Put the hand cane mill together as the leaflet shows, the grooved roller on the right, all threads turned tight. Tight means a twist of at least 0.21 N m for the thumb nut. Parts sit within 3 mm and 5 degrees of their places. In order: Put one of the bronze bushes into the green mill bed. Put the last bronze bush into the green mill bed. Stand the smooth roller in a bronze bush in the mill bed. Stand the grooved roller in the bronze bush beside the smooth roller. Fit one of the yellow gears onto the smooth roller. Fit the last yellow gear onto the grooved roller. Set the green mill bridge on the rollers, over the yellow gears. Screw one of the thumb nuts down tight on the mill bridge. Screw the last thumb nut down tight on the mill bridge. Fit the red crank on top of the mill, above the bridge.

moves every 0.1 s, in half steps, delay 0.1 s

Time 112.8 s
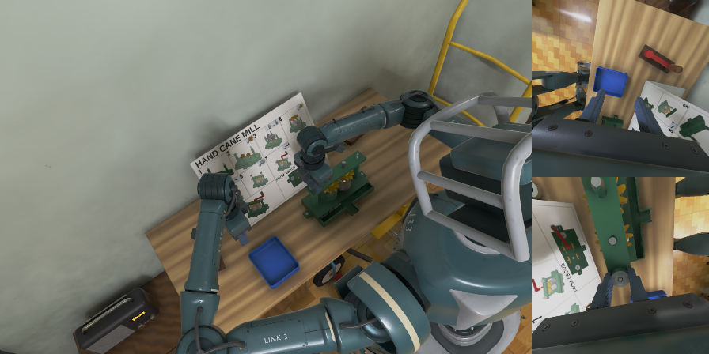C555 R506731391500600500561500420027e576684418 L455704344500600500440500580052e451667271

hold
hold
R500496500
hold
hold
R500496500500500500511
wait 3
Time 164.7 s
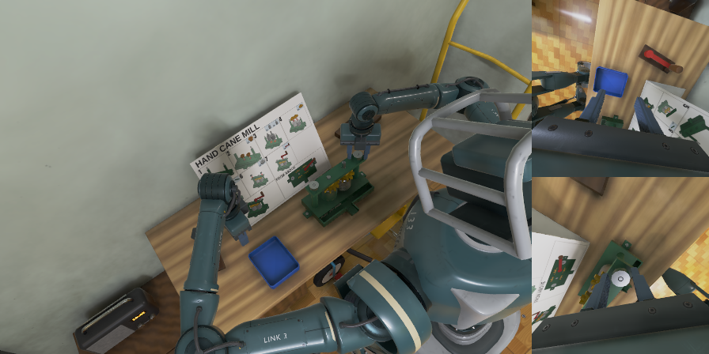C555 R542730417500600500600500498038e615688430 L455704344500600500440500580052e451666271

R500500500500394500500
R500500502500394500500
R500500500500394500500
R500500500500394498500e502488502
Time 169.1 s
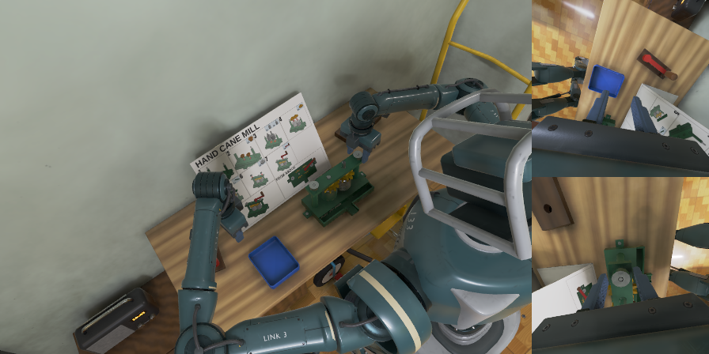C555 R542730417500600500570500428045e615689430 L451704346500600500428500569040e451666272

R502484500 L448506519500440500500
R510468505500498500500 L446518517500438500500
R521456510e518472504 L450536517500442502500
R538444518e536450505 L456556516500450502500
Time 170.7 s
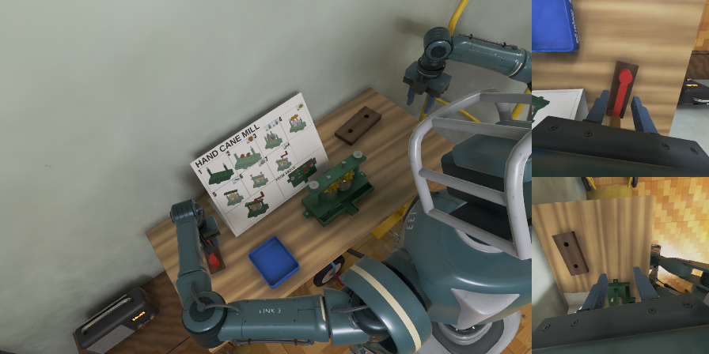C555 R588704439500600500571500430045e657672421 L423748355500600500407500463040e449677286

hold
R500500500
hold
L500500500
L500512500
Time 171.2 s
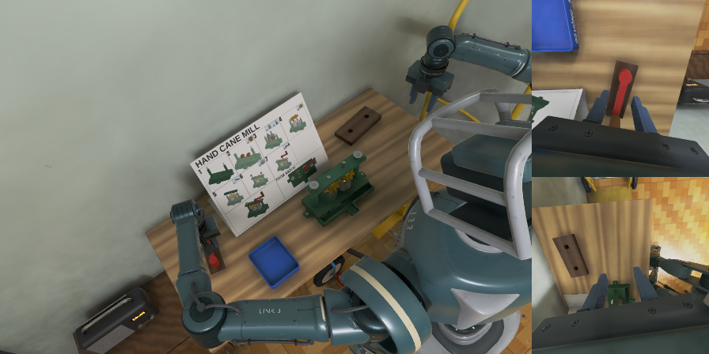C555 R590704440500600500571500430045e659672421 L423748355500600500407500463040e449677286

L498526500
L496540500
L494546499
L496538498
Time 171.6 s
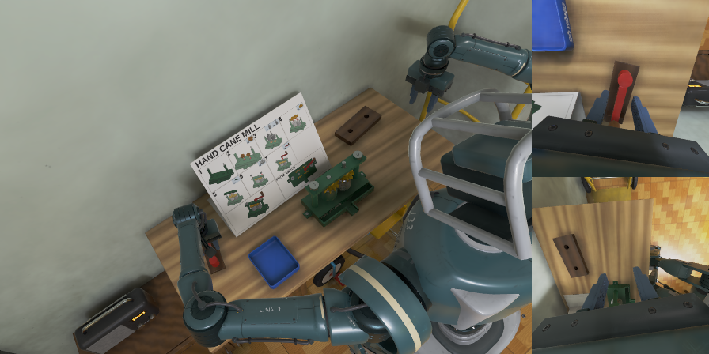C555 R590704440500600500571500429045e659672421 L422754355500600500407500463040e449679287

L500524500
hold
hold
L500500500
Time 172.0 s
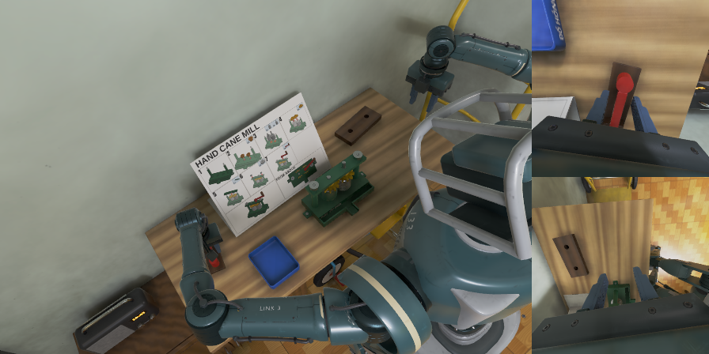C555 R589704440500600500571500429045e659672421 L422758355500600500407500463040e449681288

hold
L500500500500500500460
hold
hold
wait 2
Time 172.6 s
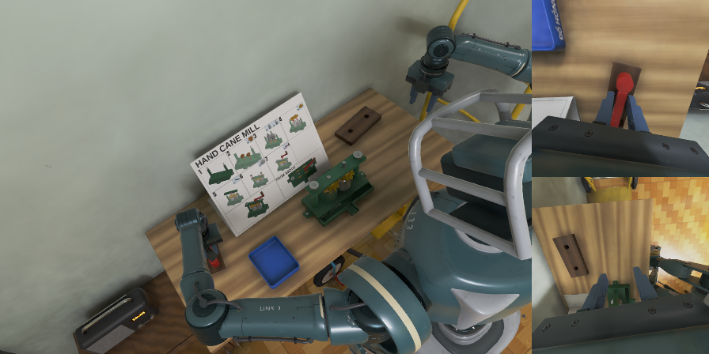C555 R589704440500600500571500430045e659672421 L422758355500600500407500463018e449681288

hold
hold
L500494500
L500486500
L504470504
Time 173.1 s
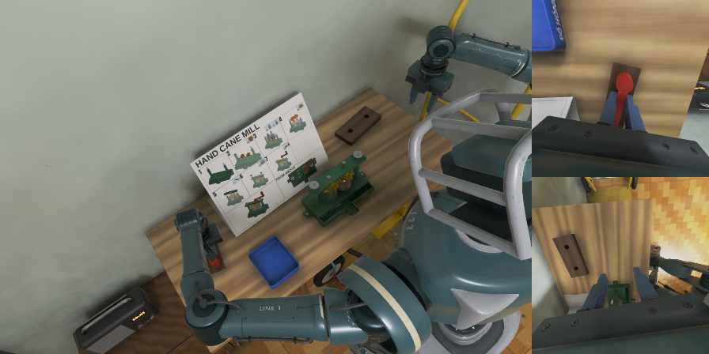C555 R589704440500600500571500429045e659672421 L422758355500600500407500463015e449681288

L507454507502502500500
L515434511502504500500
L525424514500508500500
L534414521500510500500
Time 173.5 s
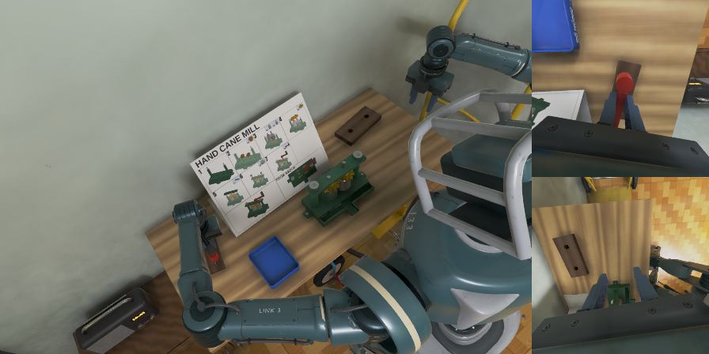C555 R589704440500600500571500429045e659672421 L424747357500600500406500465015e449678287

L540408524500512500500e502462504
L544408526500512500500
L547412529500514500500
R500500500 L555426533500516500500
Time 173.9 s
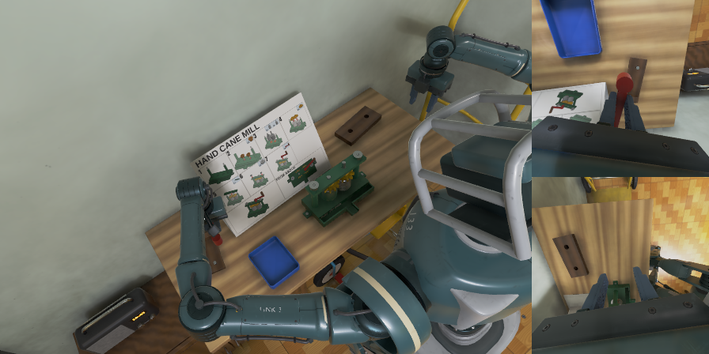C555 R589704440500600500571500429045e659672421 L433728362500600500404500473015e449671288

L565442536500518500500
L574464543500520500500
L582480548500522500500
L589492553500526498500
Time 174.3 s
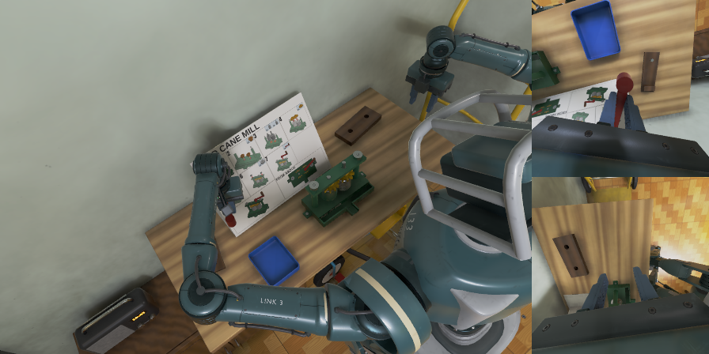C555 R589704440500600500571500429045e659672421 L447718370500600500401500487015e450666294

L591498555500526498500
L593500553500526500500e514490560
L593500553502526500500e518488562
L591498553502526500500e523492569
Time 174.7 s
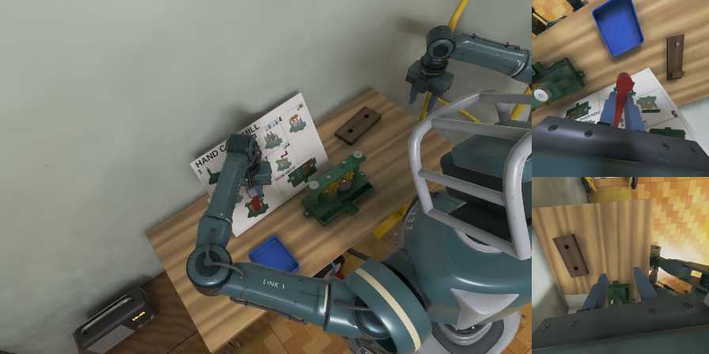C555 R589704440500600500571500430045e659672421 L467717382500600499400500507015e452665306

L591500555500526498500e527496569
L591498555500526498500e533496572
L593498553502526500500e539498574
L591498553502526500500e543496571
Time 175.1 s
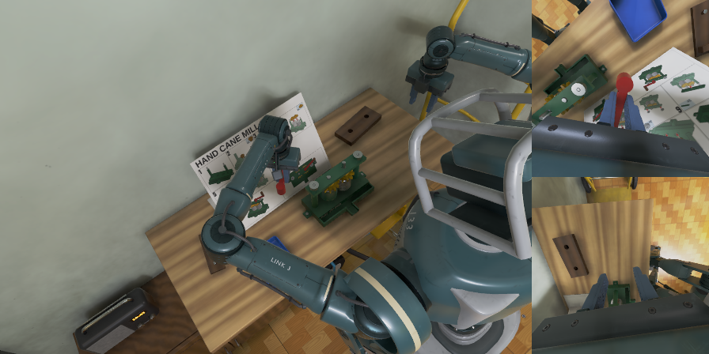C555 R589704440500600500571500430045e659672421 L486717394500600499403500526015e458663322

L591498553502526500500
L591498555500526500500
L591500555500526500500
L591498553502526498500
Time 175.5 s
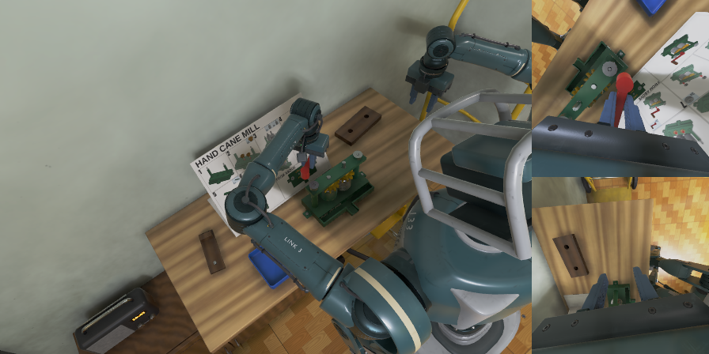C555 R589704440500600500571500429045e659672421 L506717405500600499410500544015e468663337

L591498553502526498500
L582498548502522500500
L570500541502520500500
L549498529502514498500
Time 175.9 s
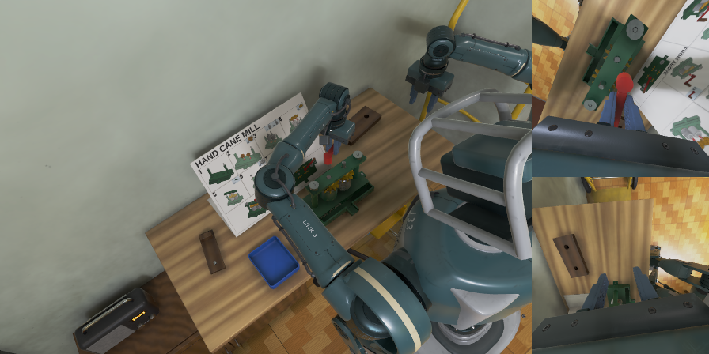C555 R590704440500600500571500429045e659672421 L524717416500600500419500559015e483664351

L530498517500508498500
L513498507500504500500
hold
hold
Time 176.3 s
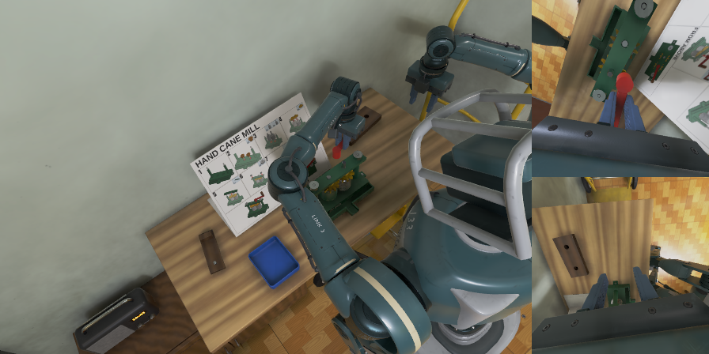C555 R589704440500600500571500430045e659672421 L530717419500600500423500564015e491664355

L500498500
hold
L507500495
L513502487
L520506480
L522510478
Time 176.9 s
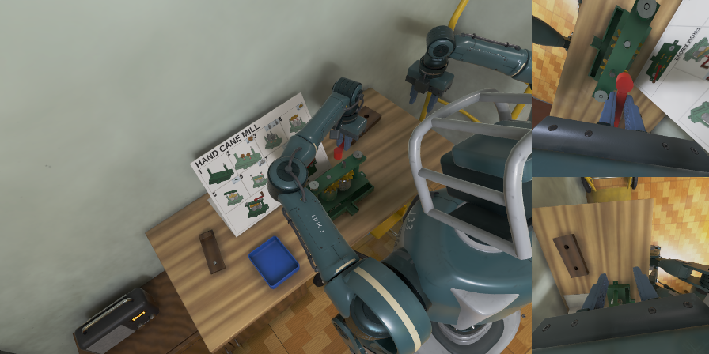C555 R589704440500600500571500429045e659672421 L531718418500600500423500564015e490664355

L516516483
L507518493
L502520498
L502522500
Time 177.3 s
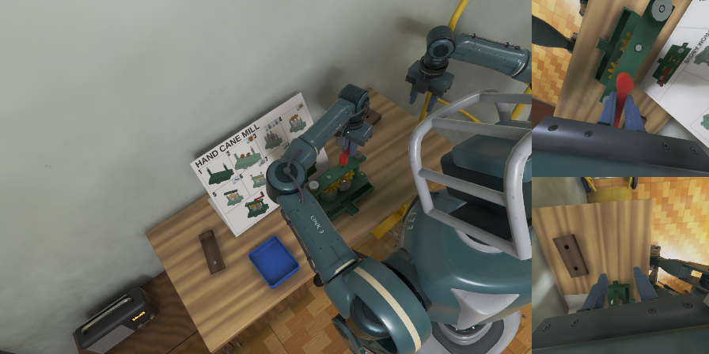C555 R589704440500600500571500429045e659672421 L535720415500600500423500564015e489665355

L500532500500500498500
L498538498
L496536496
L495528493
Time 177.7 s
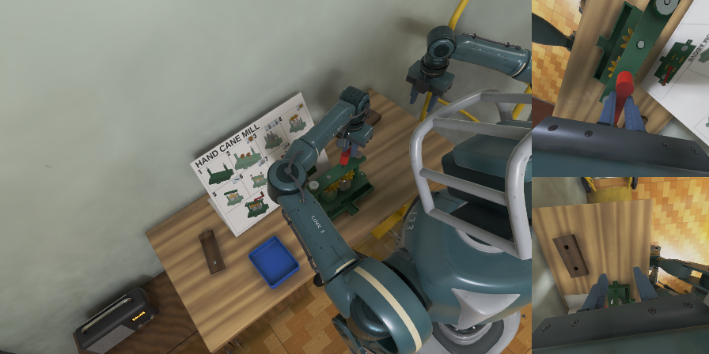C555 R590704440500600500571500429045e659672421 L536723416501600501423500564016e490667355

hold
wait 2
L493514493
L495506493
L494494495498502500500
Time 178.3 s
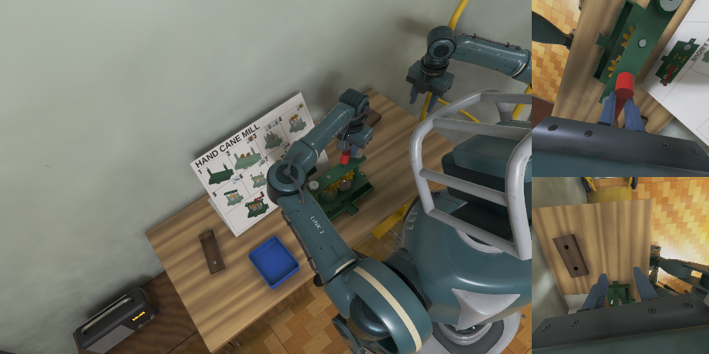C555 R590704440500600500571500429045e659672421 L536724416501600501423500563015e489667355

L496482496502502498500
L500480500511500491500
L504486502520498484500
L502492502524500480500
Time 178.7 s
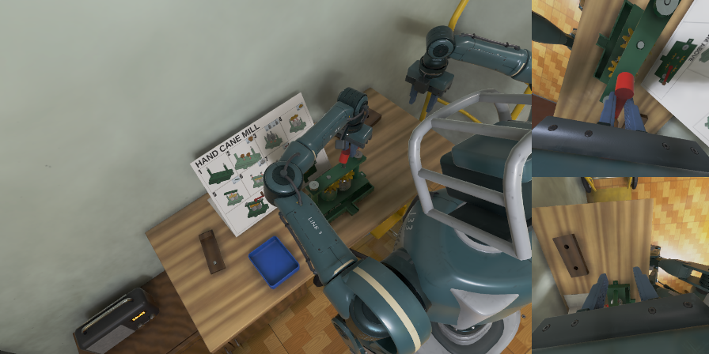C555 R589704440500600500571500430045e659672421 L535722415504600504423500564015e487666354

L502492500526500478500
L502492500526500478500
L502492500526500478500
L502492500524500478500
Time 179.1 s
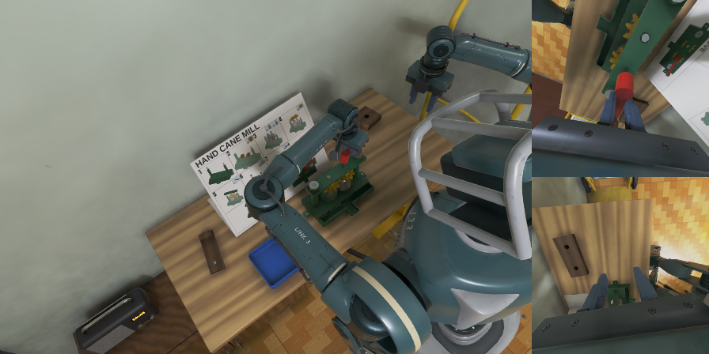C555 R589704440500600500571500430045e659672421 L536720416518596523423500564015e476669346

L502494500522500480500
L502498500515500487500
L500500500507500493500
L500500500
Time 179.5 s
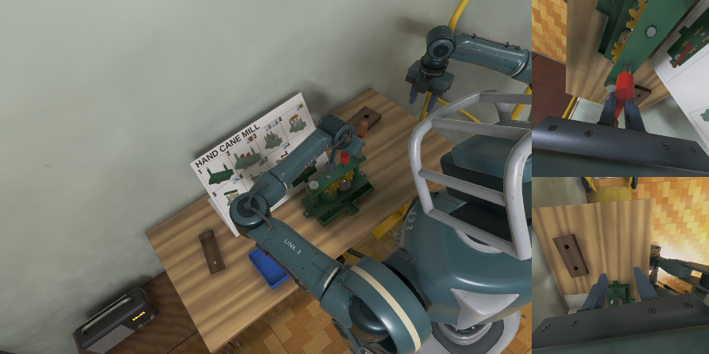C555 R589704440500600500571500429045e659672421 L536719416530588537423500564015e469674340

hold
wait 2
L498500500
L498502500502500500500
L498506498
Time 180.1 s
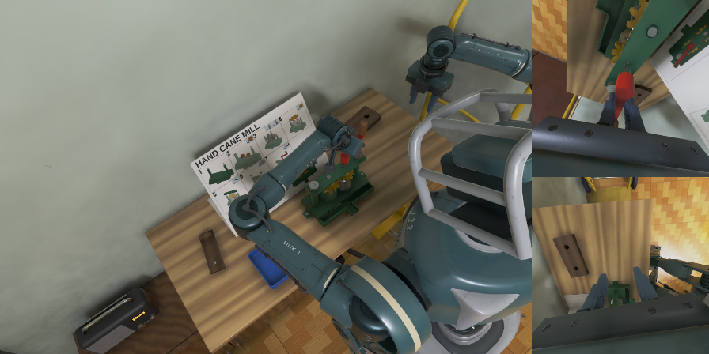C555 R589704440500600500571500429045e659672421 L536719416531587537423500564015e468675339

L498508498
L498508500
L500508500
L500506500
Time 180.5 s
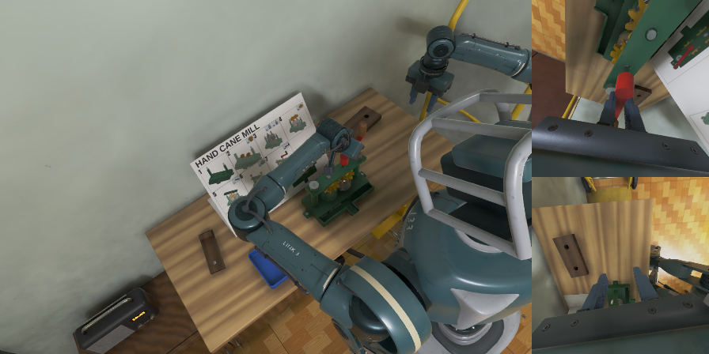C555 R589704440500600500571500429045e659672421 L536721416531587538423500564015e468675339

hold
hold
hold
L500502500e498494498
L500508500
